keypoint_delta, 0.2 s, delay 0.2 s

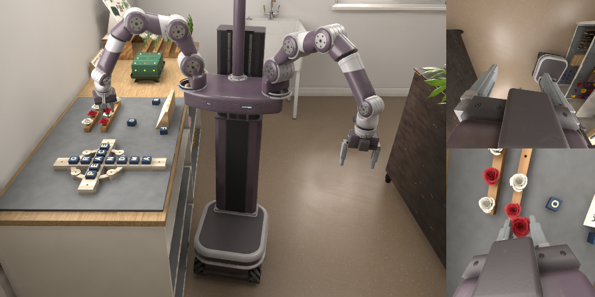R -539 798 1544, -15 91 40, 92 -1 38, 37. L 482 772 1087, 0 100 0, -98 0 18, 94. Base. Camera 932, 0 55 84, 100 0 0

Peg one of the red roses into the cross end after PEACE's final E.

R518510395506501501498501497 L500500500500500500500500500 B500500500
